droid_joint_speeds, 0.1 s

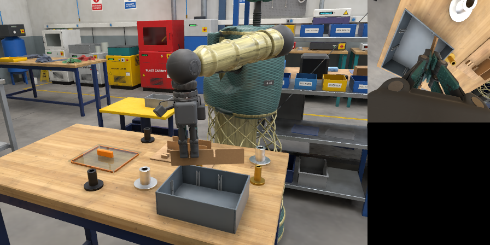R joints 105 -2 -79 71 -106 87 45, 801 -654 1027, 1 4 -100, -93 37 0, 2. Torso joints 617. Base. Camera 1485 -887 1362, -90 29 -33, 31 95 -2

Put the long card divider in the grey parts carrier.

[-0.09, 0.08, -0.04, -0.22, 0.10, -0.01, 1.05, 1.00, 0.000, 0.000, 0.000, 0.00]
